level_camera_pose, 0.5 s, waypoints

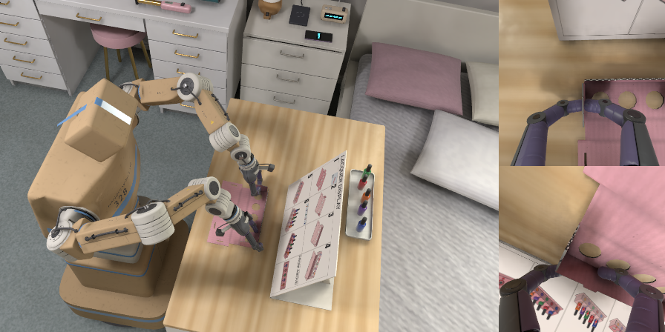R 108 1393 671, 58 80 -11, -18 27 95, 46, tips 0 -33 131, 0 30 131. L 112 1391 869, 34 94 -4, -16 1 -99, 0, tips 0 10 130, 0 -3 131. Base. Camera 1404, 4 82 57, 100 -5 0
R527848418558580489482527595046t500500500i500500500 L528848467534594496484501401000t500500500i500500500 B500500500

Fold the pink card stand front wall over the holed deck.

R528851418556583505466518592051t500500501i500505503 L528848468534594496484502401000t500489493i500517488
